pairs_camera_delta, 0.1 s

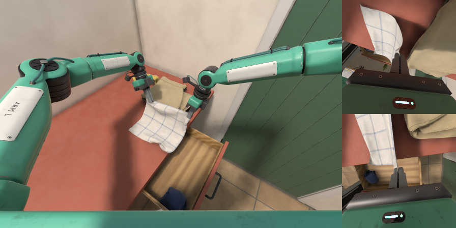R 90 7 652, -26 69 67, 55 -47 69, 2. L -111 -77 745, 32 88 35, 54 -47 70, 2. Base. Head 0 48. Camera 1442, 0 -66 -75

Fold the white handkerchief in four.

R: position x=-8 y=+1 z=-18 rotation rx=+0.4 ry=+0.4 rz=-0.3 grip=-2 | L: position x=-8 y=+1 z=-17 rotation rx=+0.7 ry=+0.4 rz=-0.4 grip=-2 | base forward=+0 left=+0 turn_left=+0.0 | head pan=-0.1 tilt=+0.0
